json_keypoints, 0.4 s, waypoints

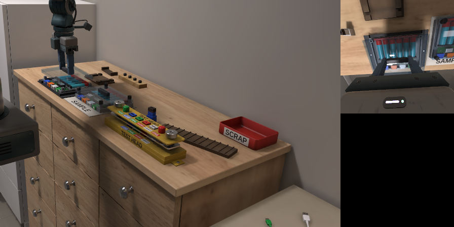R 459 281 971, 5 2 -100, -6 -100 -2, 59. Base. Camera -175 -923 1336, 65 67 -36, 74 -67 7
{"arm": {"points": [453.4, 279.4, 1090.9, 461.7, 320.7, 971.8, 456.6, 241.9, 970.3]}, "base": [0.0, 0.0, 0.000]}

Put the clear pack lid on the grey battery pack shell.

{"arm": {"points": [453.6, 279.0, 1081.6, 461.5, 315.3, 962.4, 457.1, 246.4, 961.1]}}
